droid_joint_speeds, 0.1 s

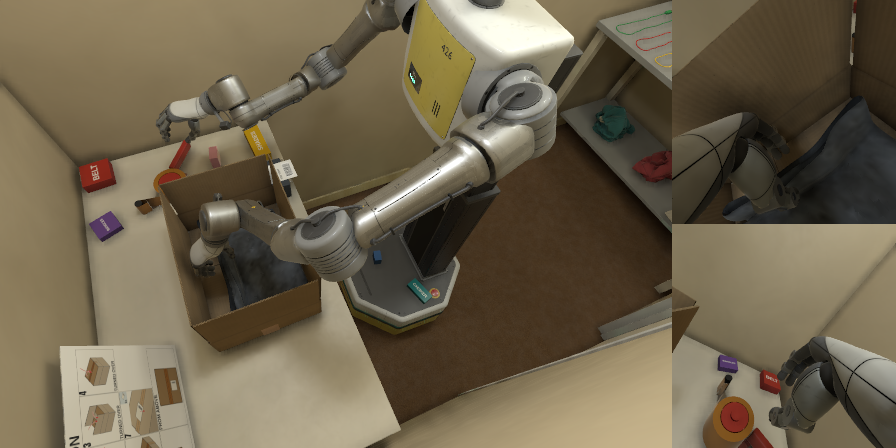R joints 18 27 -23 97 -13 -56 52, 719 -317 1020, 41 -9 -91, 89 -19 42, 40, tips 14 22 134, 25 78 135, 6 79 135, -11 80 132. L joints 71 25 -103 73 57 -50 86, 698 49 897, -28 -1 -96, -96 -4 28, 50, tips 13 -18 134, 24 -83 135, 7 -84 135, -12 -84 131. Torso joints 910. Base. Camera 565 565 1886, -19 -46 -87, -94 34 2

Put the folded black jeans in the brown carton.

[0.00, 0.00, 0.00, 0.00, 0.00, 0.00, 0.00, 0.61, 0.000, 0.000, 0.000, 0.000, 0.000, 0.000, 0.000, 0.000, 0.000, 0.000, 0.000, 0.000, 0.15, 0.07, 0.11, 0.10, 0.15, -0.14, -0.10, 0.52, 0.000, 0.000, 0.000, 0.000, 0.000, 0.000, 0.000, 0.000, 0.000, 0.000, 0.000, 0.000, 0.000, 0.000, 0.000, 0.00]
